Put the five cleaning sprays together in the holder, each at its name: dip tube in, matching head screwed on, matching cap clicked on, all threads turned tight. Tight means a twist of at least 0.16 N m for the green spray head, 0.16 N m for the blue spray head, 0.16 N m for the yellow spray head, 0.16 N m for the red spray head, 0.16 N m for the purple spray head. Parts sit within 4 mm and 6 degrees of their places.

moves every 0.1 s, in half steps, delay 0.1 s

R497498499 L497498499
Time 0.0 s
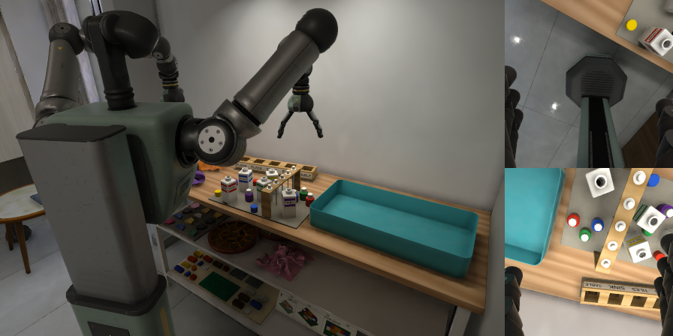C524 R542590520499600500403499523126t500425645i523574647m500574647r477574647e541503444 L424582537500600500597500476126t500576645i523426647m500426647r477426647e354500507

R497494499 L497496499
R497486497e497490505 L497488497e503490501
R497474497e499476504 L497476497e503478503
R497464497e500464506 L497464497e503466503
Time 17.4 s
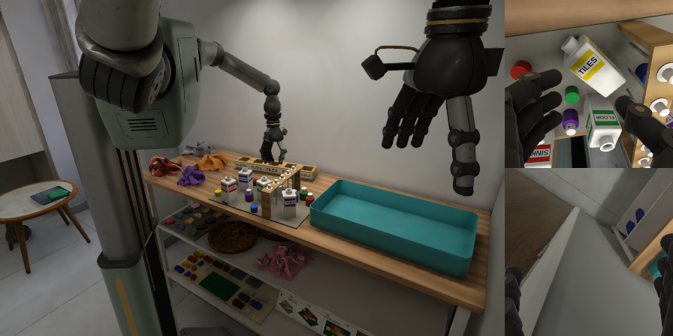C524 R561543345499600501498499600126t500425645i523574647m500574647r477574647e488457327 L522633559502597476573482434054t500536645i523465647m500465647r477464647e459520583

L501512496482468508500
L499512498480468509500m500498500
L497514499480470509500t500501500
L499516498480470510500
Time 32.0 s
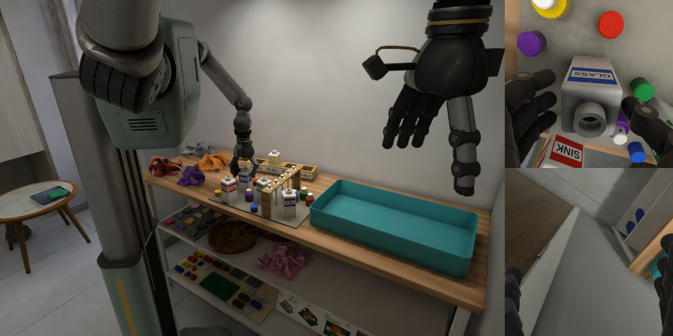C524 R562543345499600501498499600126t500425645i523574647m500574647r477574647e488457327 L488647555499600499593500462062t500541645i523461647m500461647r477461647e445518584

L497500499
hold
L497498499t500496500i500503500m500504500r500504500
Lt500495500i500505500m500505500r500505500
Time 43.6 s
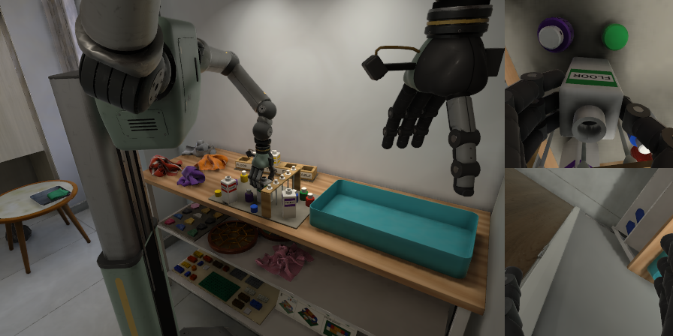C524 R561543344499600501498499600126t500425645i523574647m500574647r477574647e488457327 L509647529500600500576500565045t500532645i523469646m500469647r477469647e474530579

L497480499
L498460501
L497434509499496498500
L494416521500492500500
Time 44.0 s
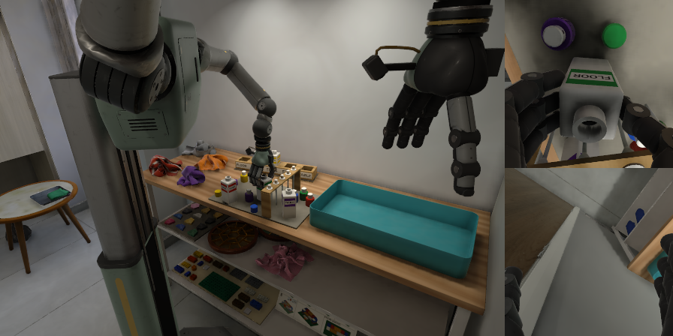C524 R561543345499600501498499600126t500425645i523574647m500574647r477574647e488457327 L508643530500600500576500565045t500532645i523469646m500469647r477470646e472528579

L488410542500490500500
L482416562500488500500
L477432581500488500500
L474448592500488500500
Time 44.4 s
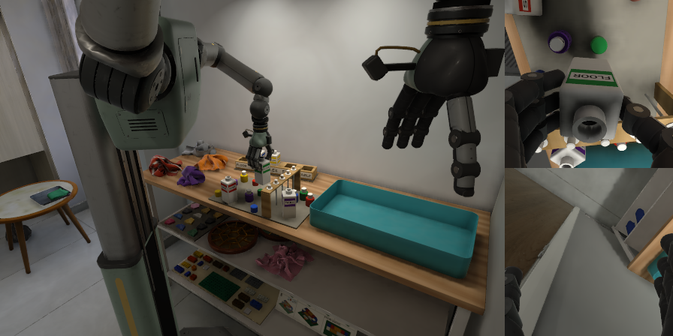C524 R561543344499600501498499600126t500425645i523574647m500574647r477574647e488457327 L506625538501600500571500571045t500532645i523469646m500469647r477470646e457520583

L475462600501488502500
Re505500503 L474472605501490502500e423490495
L474482603500490500500
L470488606500488500500
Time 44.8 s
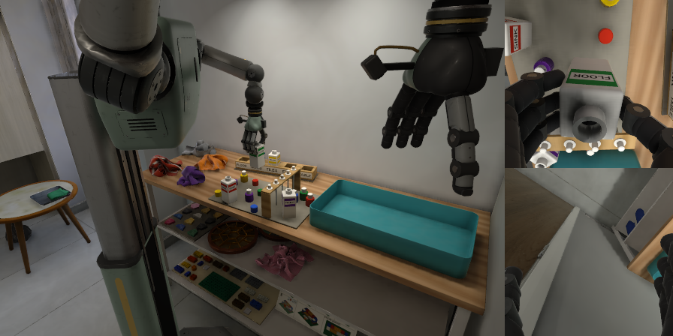C524 R561543345499600501498499600126t500425645i523574647m500574647r477574647e488457327 L501616560500600499565500576045t500532645i523469646m500469647r477470646e438515583

L469494606500488500500
L471496608502490499500
L472500605503490501500e483500499
L472504605501488502500e496504499
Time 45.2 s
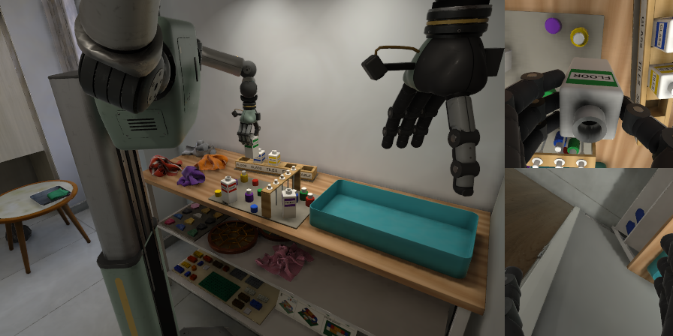C524 R561543345499600501498499600126t500425645i523574647m500574647r477574647e488457327 L495615583500600499558501581045t500532645i523470646m500470647r477470646e428513581

L472508605500488500500e503502501
L470512606502490499500e509500503
L472518605502490499500e521502508
L472528599502490499500
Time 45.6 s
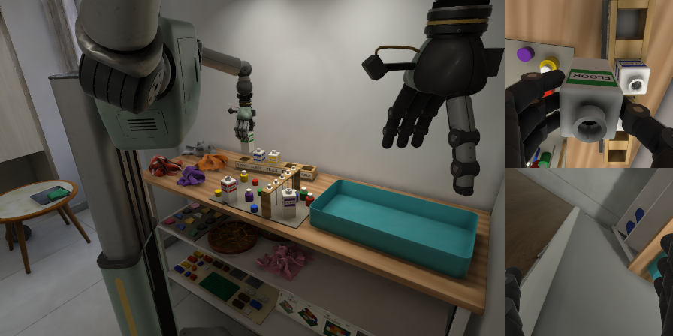C524 R561543345499600501498499600126t500425645i523574647m500574647r477574647e488457327 L489618609500600498550501586045t500532645i523470646m500470647r477470646e429514582

L477542581502490499500
L483548560503490501500
L490544535
L493534513502496499500
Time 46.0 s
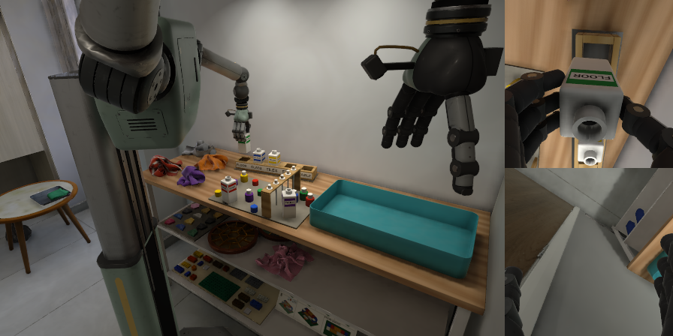C524 R561543345499600501498499600126t500425645i523574647m500574647r477574647e488457327 L485627625500600498544502590045t500532645i523470646m500470647r477470646e439516583

L496518499
hold
hold
hold
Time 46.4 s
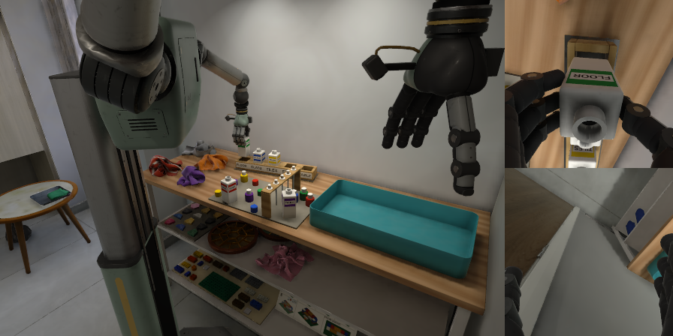C524 R561543345499600501498499600126t500425645i523574647m500574647r477574647e488457327 L484631626500600499543501590045t500532645i523470646m500470647r477470646e439517583

L500506500
L500514500503500501500
L500518500
L497518499
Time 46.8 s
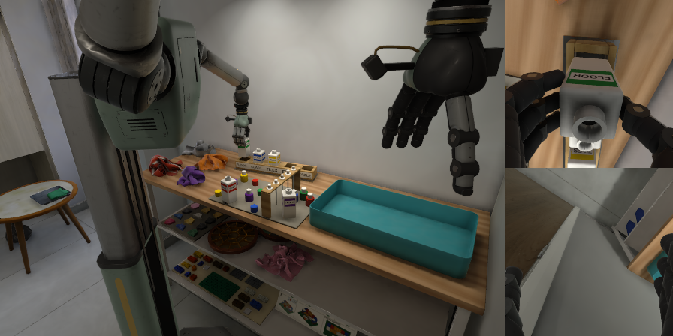C524 R561543345499600501498499600126t500425645i523574647m500574647r477574647e488457327 L485633626499600500543500590045t500532645i523470646m500470647r477470646e442517583

L497516499
L497516497
L497522497
L499530498
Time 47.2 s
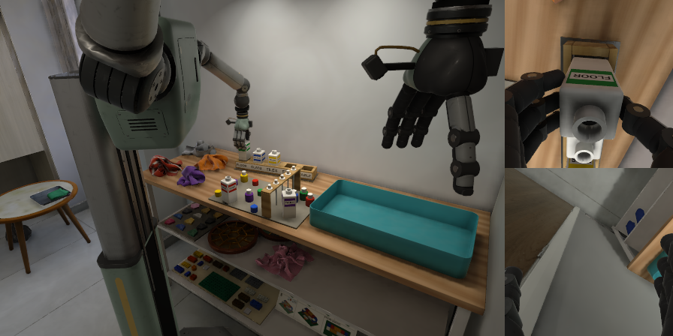C524 R561543345499600501498499600126t500425645i523574647m500574647r477574647e488457327 L485637626499600500543500590045t500532645i523470646m500470647r477470646e443518584

L499534498
L499532498
L499524498
L497516499
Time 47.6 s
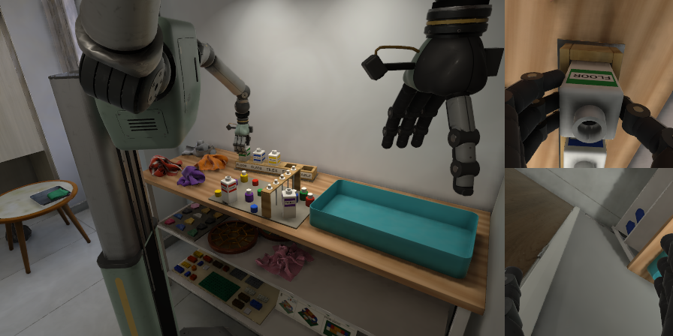C524 R561543345499600501498499600126t500425645i523574647m500574647r477574647e488457327 L485646626499600500543501590045t500532645i523470646m500470647r477470646e450521584

L497508499
L497502499
L497500499
hold
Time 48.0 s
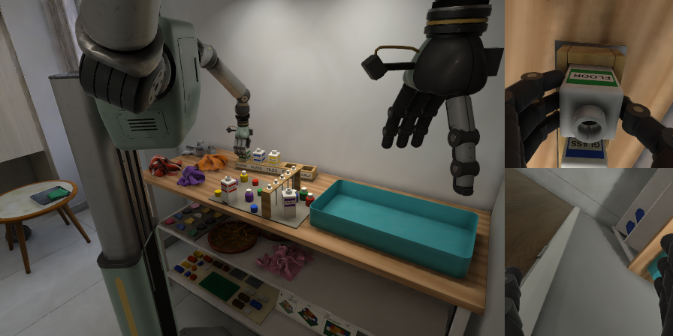C524 R561543345499600501498499600126t500425645i523574647m500574647r477574647e488457327 L485648626499600500543501590045t500532645i523470646m500470647r477470646e451522583

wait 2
Lt500493499i500504500m500504500r500504500
Lt500501500i500501500m500501500r500501500
Li500499500m500499500r500499500
hold
Lt500501500i500499500m500499500r500499500
Li500498500m500498500r500499500
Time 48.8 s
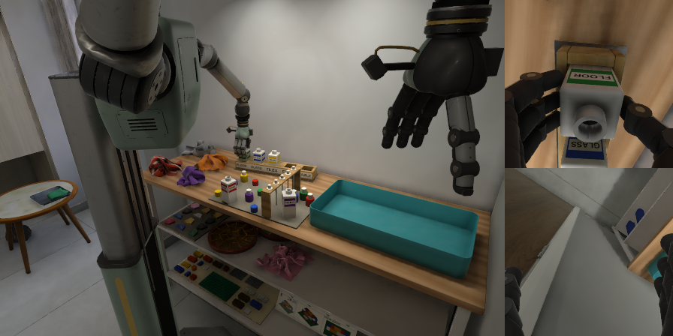C524 R561543345499600501498499600126t500425645i523574647m500574647r477574647e488457327 L485648626499600500543501590049t500535645i523468647m500468647r477468647e451522583

Lt500505500i500495500m500495500r500495500
hold
Lt500503500
hold
L497488497
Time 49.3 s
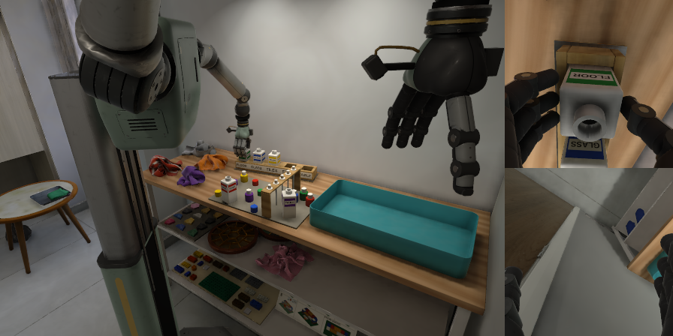C524 R561543345499600501498499600126t500425645i523574647m500574647r477574647e488457327 L485648626499600500543500590057t500538645i523464647m500464647r477464647e451522583

L497472497
L498452494500502500500
L496438487500504500500
L491438465500506500500t500503500i500498500m500498500r500498500
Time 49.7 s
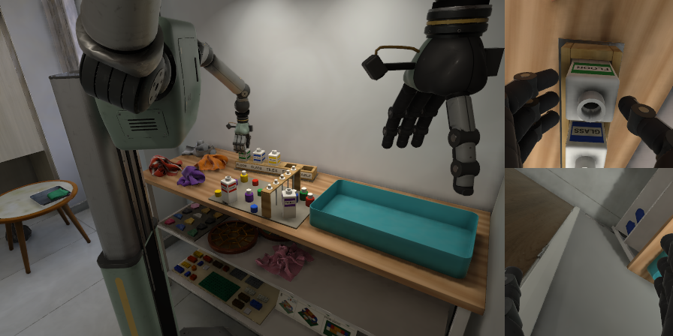C524 R561543345499600501498499600126t500425645i523574647m500574647r477574647e488457327 L485639625499600500544500590057t500538645i523463647m500463647r477463647e444518584

L487448433500508500500
L486462408500510500500t500502500i500498500m500498500r500498500
L482474397498512501500
L482484390497512499500e446486488
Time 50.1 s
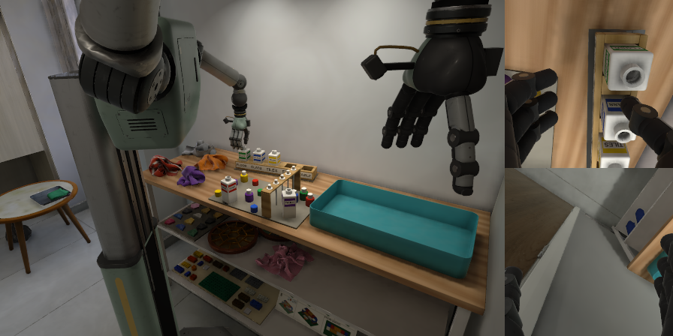C524 R561543345499600501498499600126t500425645i523574647m500574647r477574647e488457327 L482631611500600501550500587061t500540645i523462647m500462647r477462647e432514582

L482490388497512499500e452488488
L482494390499512498500e463492489
L482496390500512500500e474494491
L482498388498512501500e484496495
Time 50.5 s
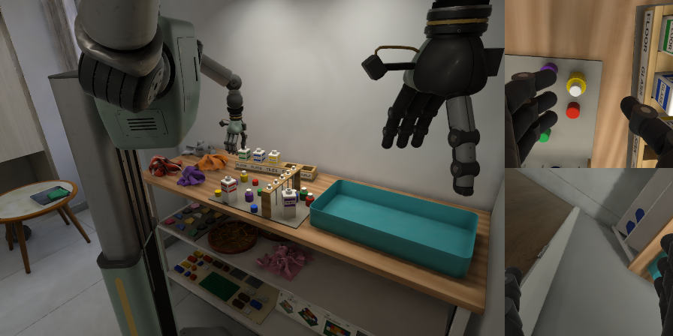C524 R561543345499600501498499600126t500425645i523574647m500574647r477574647e489456327 L479629588500600501557499582061t500540645i523462647m500462647r477462647e421511579

L482498388497512499500e488498495
L484498390497512499500e497498499
L482500390498512501500e509502503
L482502390500512500500e521506508
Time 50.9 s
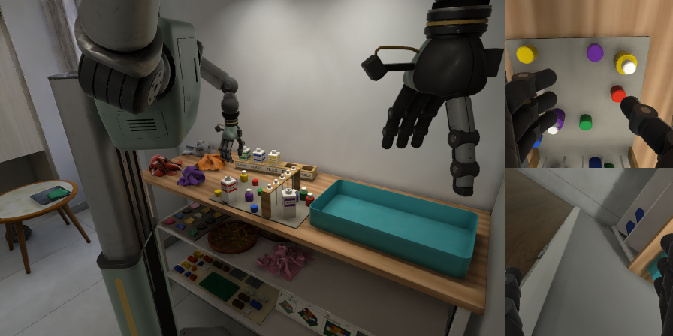C524 R561543345499600501498499600126t500425645i523574647m500574647r477574647e488457327 L475629561500600500565500576061t500540645i523462647m500462647r477462647e419510579

L482504390499514498500e528510510
L483504399499512498500e540516515
L484506411498510501500
L488510435498508501500
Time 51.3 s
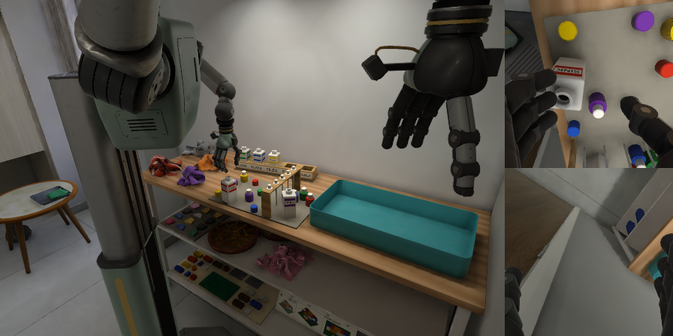C524 R561543344499600501498499600126t500425645i523574647m500574647r477574647e489457327 L472630539501600500572499570061t500540645i523462647m500462647r477462647e427513581

L492518463
L495518483
hold
L497502499
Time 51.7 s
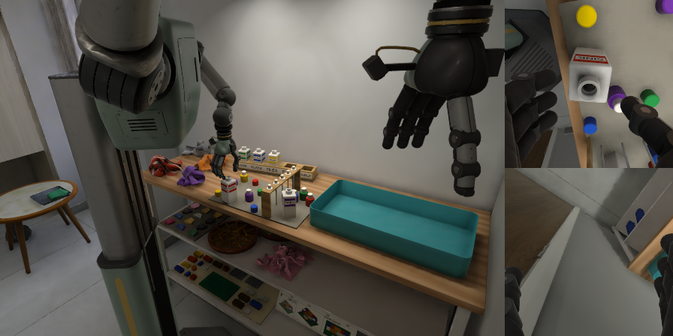C524 R561543345499600501498499600126t500425645i523574647m500574647r477574647e488457327 L471633534501600499573500568061t500540645i523462647m500462647r477462647e433515582

hold
hold
hold
hold
L498500501
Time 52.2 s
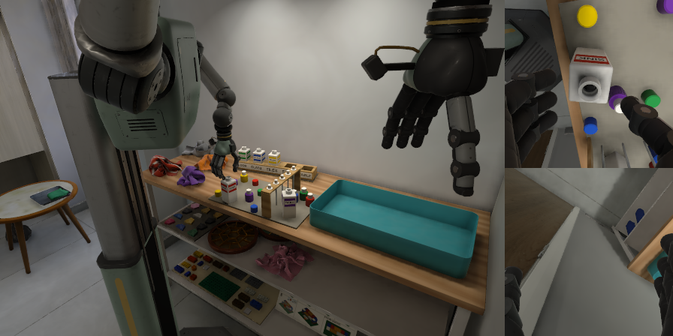C524 R561543344499600501498499600126t500425645i523574647m500574647r477574647e488457327 L471633534501600499573500568061t500540645i523462647m500462647r477462647e434515583

L498500501
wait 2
L496514499500502500500
L496532501
L496548501
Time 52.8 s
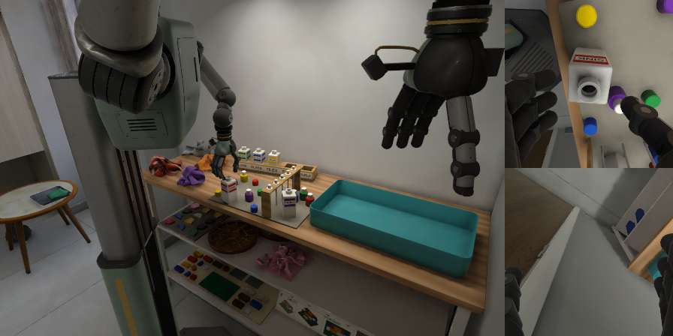C524 R561543344499600501498499600126t500425645i523574647m500574647r477574647e488457327 L471636534500600499574500568061t500540645i523462647m500462647r477462647e436516583

L498554501
L498546501
L497530499
L497514497
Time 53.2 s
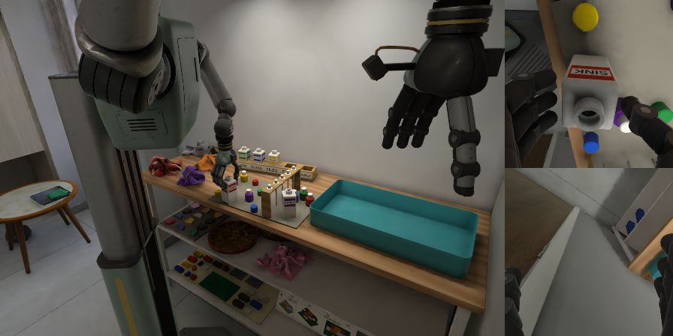C524 R561543345499600501498499600126t500425645i523574647m500574647r477574647e488457327 L471646534500600499574500568061t500540645i523462647m500462647r477462647e445520584

hold
L497498499
Lt500498500i500502500m500502500r500502500
Lt500495500i500505500m500505500r500505500
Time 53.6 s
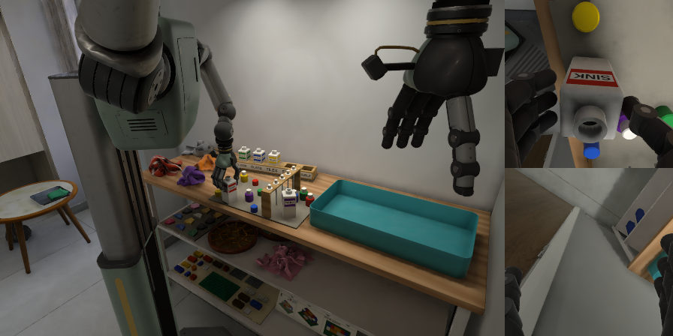C524 R561543345499600501498499600126t500425645i523574647m500574647r477574647e488457327 L471647534501600499574500568061t500540645i523462647m500462647r477462647e445520584

hold
Lt500495500i500505500m500505500r500505500
Lt500495500i500505500m500505500r500505500
Lt500495500i500505500m500505500r500505500
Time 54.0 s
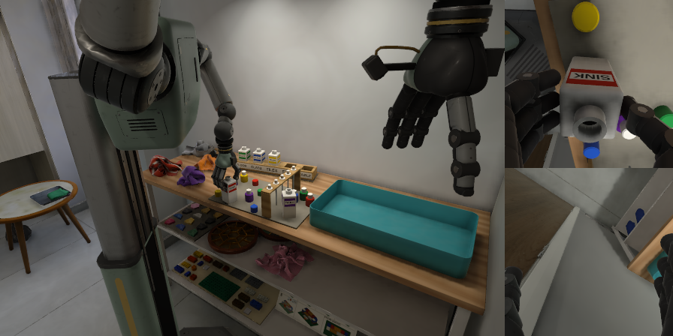C524 R561543345499600501498499600126t500425645i523574647m500574647r477574647e488457327 L471647534501600499574500568052t500536645i523466647m500466647r477466647e445520584

Lt500495500i500505500m500505500r500505500
Lt500500499i500501500m500502500r500501500
Lt500495499i500502499m500502499r500502499
Lt500489498i500504499m500504499r500504499
Lt500485497i500506499m500506499r500506499
Li500506499r500506499
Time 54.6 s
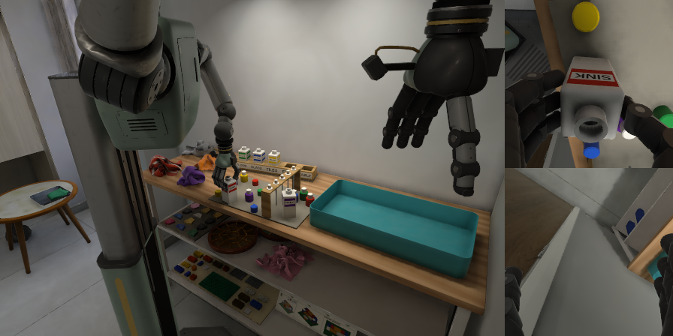C524 R561543345499600501498499600126t500425645i523574647m500574647r477574647e488457327 L471647534501600499574500568046t500533645i523469647m500469647r477469646e445520584

Lt500486497i500508499m500508499r500507499
Lr500508499
Lm500508498
L497496499
L498482501
L503466503499498498500e479480500
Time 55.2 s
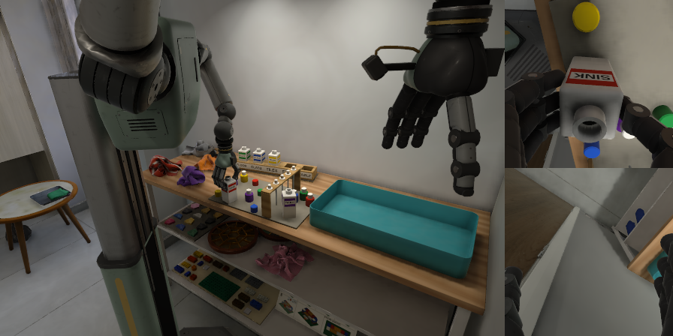C524 R561543345499600501498499600126t500425645i523574647m500574647r477574647e488457327 L471646534501600499574500568045t500532645i523470647m500470647r477470647e444520584

L517450515500494500500
L532440530500492500500
L557446547500490500500
L569462558500488500500
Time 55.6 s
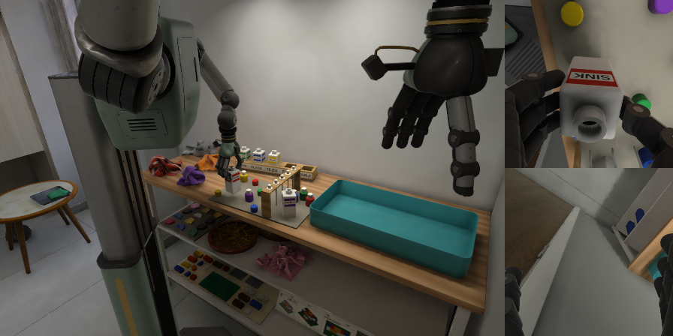C524 R561543344499600501498499600126t500425645i523574647m500574647r477574647e488457327 L478635540501600499570500572045t500532645i523470647m500470647r477470647e437514583

L577474566500488500500
L578482568500490500500
L580488569500490500500
L580492569502488499500
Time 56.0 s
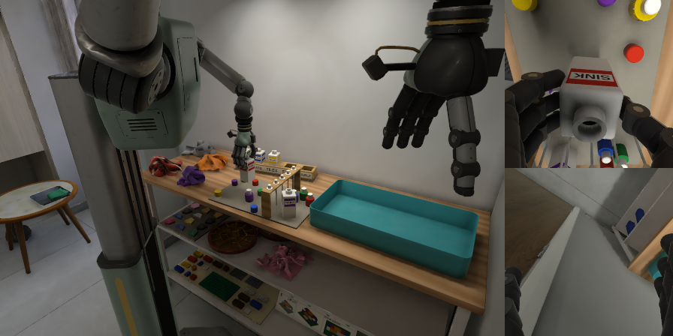C524 R561543345499600501498499600126t500425645i523574647m500574647r477574647e489457327 L493631553501600498565501576045t500532645i523470647m500470647r477470647e439514583

L578494568502488499500
L578496568502488499500
L580498567502488499500
L580498569500488500500
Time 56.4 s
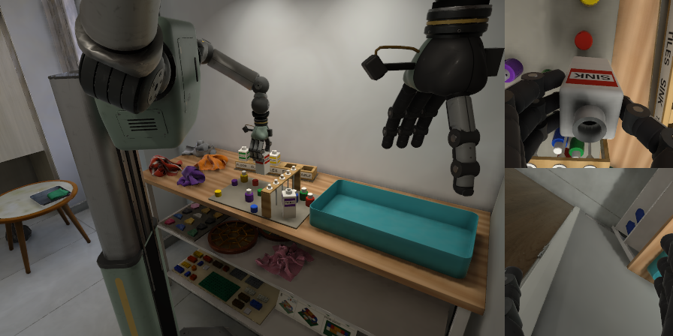C524 R561543345499600501498499600126t500425645i523574647m500574647r477574647e488457327 L513630570501600499556501583045t500532645i523470647m500470647r477470647e451518584

L578496568500490500500
L578498568502490499500
L580498567502488499500e575516487
L577496566502488499500
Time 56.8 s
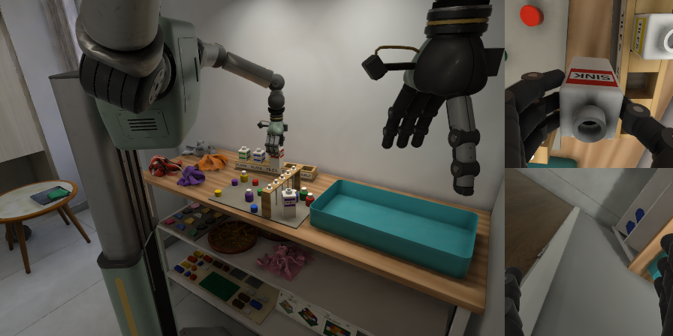C524 R561543345499600501498499600126t500425645i523574647m500574647r477574647e488457327 L528630583500600498550501586045t500532645i523470647m500470647r477470647e461521583

L569494560502490499500
L556498550502492499500
L538502534502494499500
L521504519
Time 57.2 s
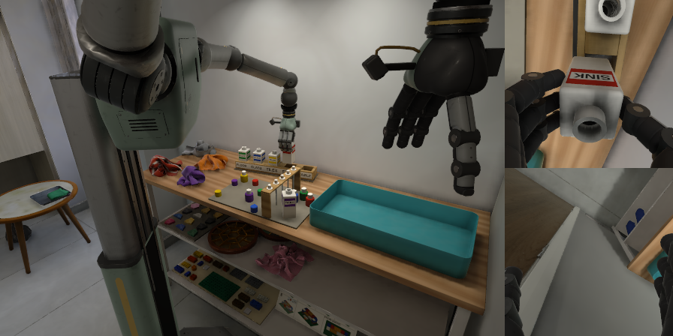C524 R561543345499600501498499600126t500425645i523574647m500574647r477574647e488457327 L542630596501600498544501590045t500532645i523470647m500470647r477470647e476525579

L507504508
hold
hold
hold
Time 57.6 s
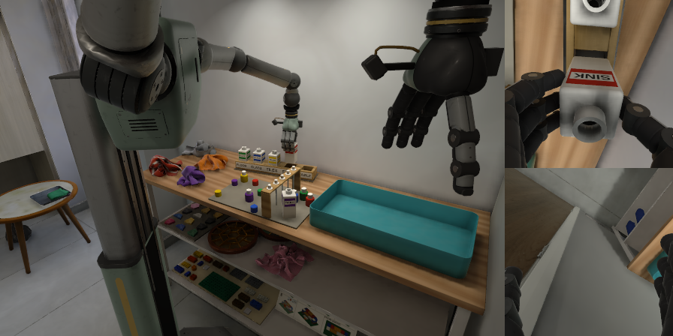C524 R561543345499600501498499600126t500425645i523574647m500574647r477574647e488457327 L544631598501600499544501590045t500532645i523470647m500470647r477470647e481526577

hold
hold
L497496497
hold
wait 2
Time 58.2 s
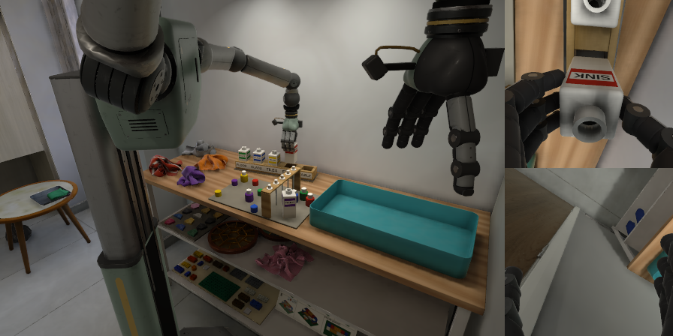C524 R561543345499600501498499600126t500425645i523574647m500574647r477574647e488457327 L544631597501600499543501590045t500532645i523470647m500470647r477470647e480526577

L496504499
L496514499
L496518499
L496518499
L496516499
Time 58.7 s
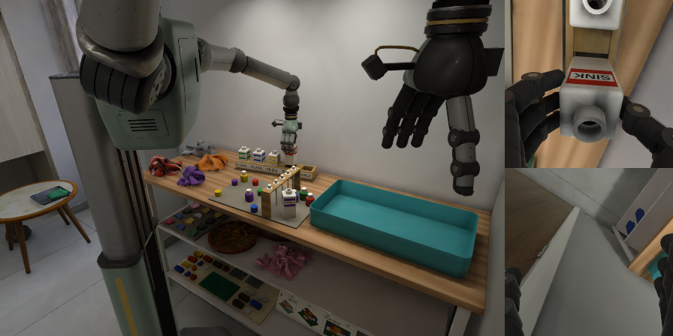C524 R561543345499600501498499600126t500425645i523574647m500574647r477574647e488457327 L544634598501600499543501590045t500532645i523470647m500470647r477470647e481527576

L497516497
L499522496
L497530499
L497534499
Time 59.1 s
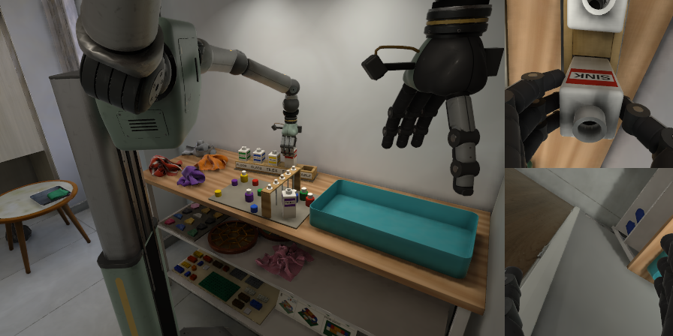C524 R561543345499600501498499600126t500425645i523574647m500574647r477574647e488457327 L544638598501600499543501590045t500532645i523470647m500470647r477470647e483529575

L497534499500500500500
L499524496
L497516497
L497508499
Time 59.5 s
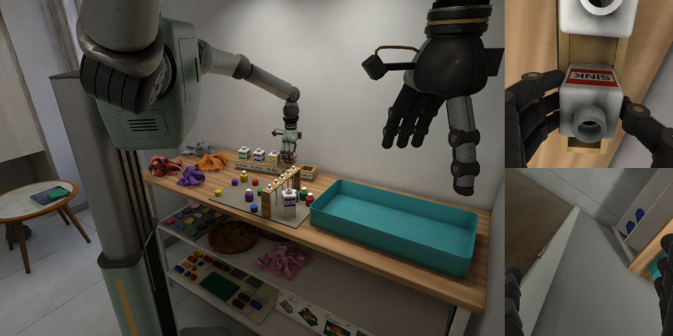C524 R561543345499600501498499600126t500425645i523574647m500574647r477574647e488457327 L544646597500600499543501590045t500532645i523470647m500470647r477470647e486534573

hold
hold
hold
L499498498t500493498i500504499m500504499r500504499
Lt500501500i500501500m500501500r500501500
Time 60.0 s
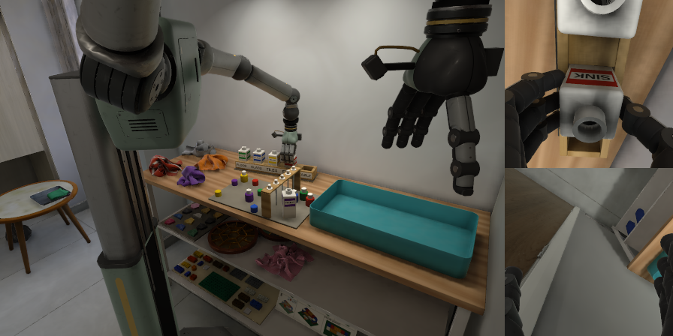C524 R561543345499600501498499600126t500425645i523574647m500574647r477574647e488457327 L544647598500600499543501590045t500533645i523470647m500470647r477470647e486534573

L497498497i500499500m500499500r500499500
hold
Lt500500499i500498500m500498500r500498500
Lt500501500i500498500m500498500r500498500
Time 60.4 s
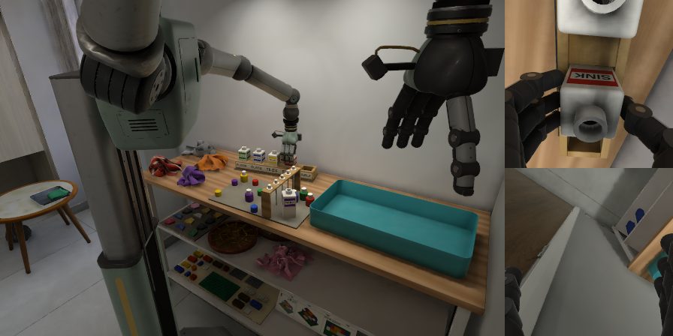C524 R561543345499600501498499600126t500425645i523574647m500574647r477574647e488457327 L544648598500600499543501590049t500535645i523468647m500468647r477468647e486534573

Lt500505500i500495500m500495500r500495500
Li500495500r500495500
Lt500503500
hold
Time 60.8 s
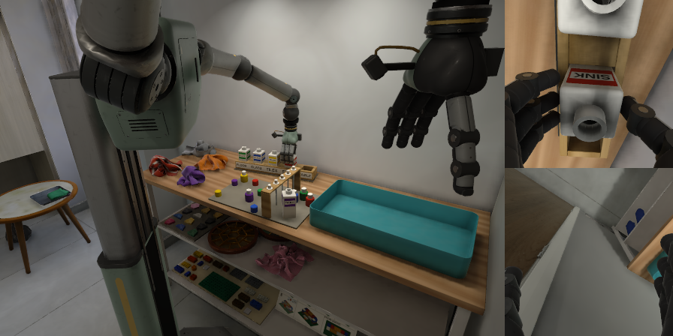C524 R561543345499600501498499600126t500425645i523574647m500574647r477574647e488457327 L544647598500600499543501590056t500538645i523464647m500464647r477464647e486534573

L497488499
L497470499
L496450493500498500500
L495436485500496500500
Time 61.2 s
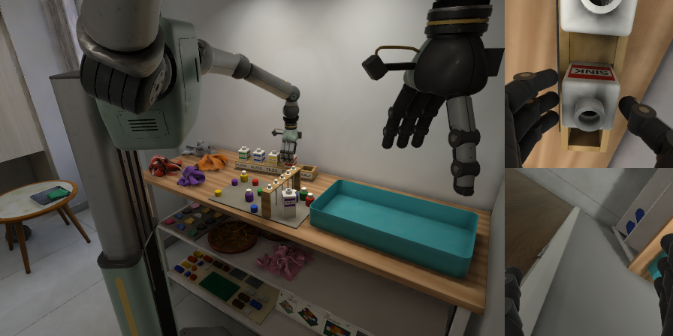C524 R561543345499600501498499600126t500425645i523574647m500574647r477574647e488457327 L544642597500600499543501590057t500538645i523463647m500464647r477463647e483531575

L494436460500492500500t500502500i500498500m500497500r500498500
L490448428500488500500
L486464404500486500500
L487474391498484501500m500499500e485486507
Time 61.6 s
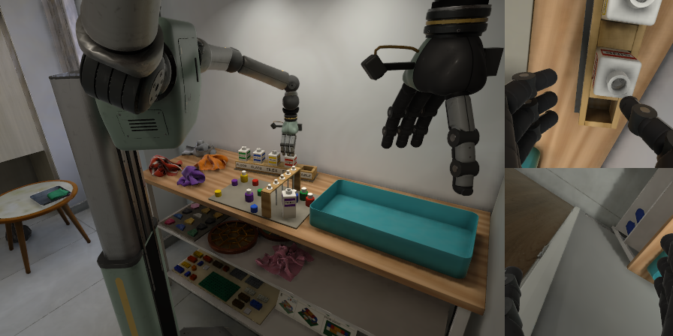C524 R561543345499600501498499600126t500425645i523574647m500574647r477574647e488457327 L542631584501600499536500593061t500540645i523462647m500461647r477462647e476526579

L487482385498484501500e501490502
L485490385500484500500
L484494383500484500500
L485494385498484501500
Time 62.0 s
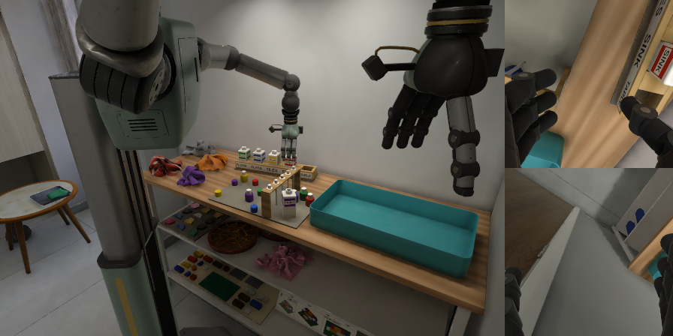C524 R561543345499600501498499600126t500425645i523574647m500574647r477574647e488457327 L539629560501600499524500597061t500540645i523461647m500461647r477461647e475524579

L485498385498484501500
L485498385498484501500
L485498385500484500500
L485500387500484500500
